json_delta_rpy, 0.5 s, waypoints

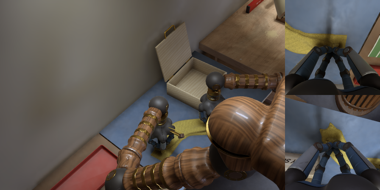R 456 -238 47, 0 0 -100, 53 85 0, 2, tips 0 -10 180, 13 1 180, 2 11 180, -13 2 180. L 550 26 48, 0 0 -100, -82 57 0, 4, tips 0 12 180, 14 0 180, 1 -12 180, -12 0 179. Base. Camera -127 717 1471, 50 -45 -74, -72 -69 -7

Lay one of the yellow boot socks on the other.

{"right": {"position": {"x": -18.2, "y": 2.1, "z": -19.9}, "rotation": {"roll": 0.1, "pitch": 0.1, "yaw": 0.0}, "grip": 0.21, "thumb": {"thumb_x": 0.0, "thumb_y": -25.3, "thumb_z": -0.2}, "index": {"index_x": 20.1, "index_y": -1.1, "index_z": 0.8}, "middle": {"middle_x": -2.0, "middle_y": 22.0, "middle_z": 0.6}, "ring": {"ring_x": -22.1, "ring_y": -1.1, "ring_z": -1.0}}, "left": {"position": {"x": -16.2, "y": 10.8, "z": -20.5}, "rotation": {"roll": 0.2, "pitch": 0.1, "yaw": 0.0}, "grip": 0.18, "thumb": {"thumb_x": 0.0, "thumb_y": 18.4, "thumb_z": -0.4}, "index": {"index_x": 19.1, "index_y": 0.2, "index_z": -1.1}, "middle": {"middle_x": -1.0, "middle_y": -20.9, "middle_z": -1.4}, "ring": {"ring_x": -22.0, "ring_y": -0.8, "ring_z": -1.2}}}
